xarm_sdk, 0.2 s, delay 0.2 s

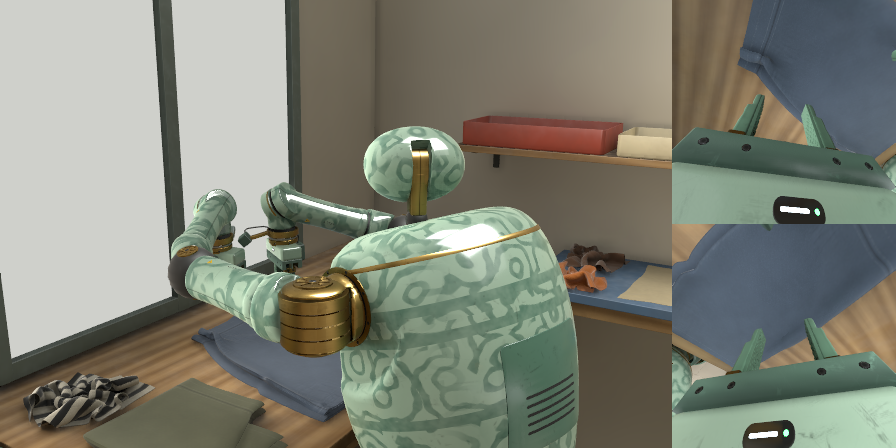R 600 -41 136, -2 -1 -100, 95 -30 -1, 56. L 682 76 128, 4 -4 -100, -90 -44 -1, 53. Base. Camera -634 853 685, 74 -63 -25, -65 -76 -1
right.set_servo_cartesian([600.1, -41.3, 135.9, -179.3, 1.1, 72.4])
right.set_gripper_position(431)
left.set_servo_cartesian([682.4, 76.4, 128.3, -179.2, -3.3, -63.6])
left.set_gripper_position(412)
base.move(0.0, 0.0, 0.0)

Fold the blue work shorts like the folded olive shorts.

right.set_servo_cartesian([645.1, -57.6, 132.4, -180.1, 0.2, 83.8])
left.set_servo_cartesian([674.4, 74.2, 124.6, -179.5, -1.1, -79.7])
base.move(0.0, 0.2, 0.0)
